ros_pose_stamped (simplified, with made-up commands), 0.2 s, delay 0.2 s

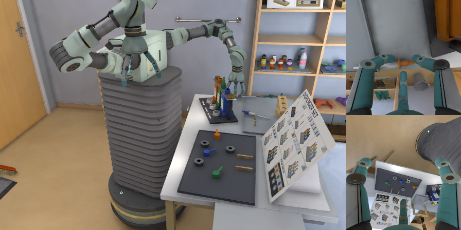R 278 -418 1175, 0 0 -100, 0 100 0, 142, tips 0 -82 147, 71 41 147, -71 41 147. L 462 331 830, 0 0 -100, -73 -68 0, 45, tips 0 31 146, 26 -15 146, -26 -15 147. Base. Camera 866 -1243 1537, -42 78 -47, 89 46 -2
right_pose: {position: {x: 0.2785, y: -0.4183, z: 1.1751}, orientation: {x: 0.000, y: -1.000, z: 0.000, w: 0.002}}
right_gripper: {position: 0.1421}
right_thumb: {thumb_x: 0.0000, thumb_y: -0.0819, thumb_z: 0.1467}
right_index: {index_x: 0.0707, index_y: 0.0408, index_z: 0.1467}
right_middle: {middle_x: -0.0707, middle_y: 0.0408, middle_z: 0.1467}
left_pose: {position: {x: 0.4616, y: 0.3311, z: 0.8298}, orientation: {x: 0.918, y: -0.397, z: 0.000, w: 0.002}}
left_gripper: {position: 0.0450}
left_thumb: {thumb_x: 0.0000, thumb_y: 0.0307, thumb_z: 0.1465}
left_index: {index_x: 0.0264, index_y: -0.0152, index_z: 0.1464}
left_middle: {middle_x: -0.0264, middle_y: -0.0151, middle_z: 0.1471}
base: {forward: 0.0000, left: 0.0000, turn_left: 0.000}

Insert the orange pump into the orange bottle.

right_pose: {position: {x: 0.2786, y: -0.4183, z: 1.1751}, orientation: {x: 0.000, y: -1.000, z: 0.000, w: 0.002}}
right_thumb: {thumb_x: 0.0000, thumb_y: -0.0818, thumb_z: 0.1467}
left_pose: {position: {x: 0.4618, y: 0.3314, z: 0.8196}, orientation: {x: 0.918, y: -0.397, z: 0.002, w: 0.001}}
left_gripper: {position: 0.0451}
left_thumb: {thumb_x: 0.0000, thumb_y: 0.0308, thumb_z: 0.1464}
left_index: {index_x: 0.0266, index_y: -0.0152, index_z: 0.1464}
left_middle: {middle_x: -0.0265, middle_y: -0.0151, middle_z: 0.1470}
base: {forward: -0.0001, left: 0.0000, turn_left: 0.000}
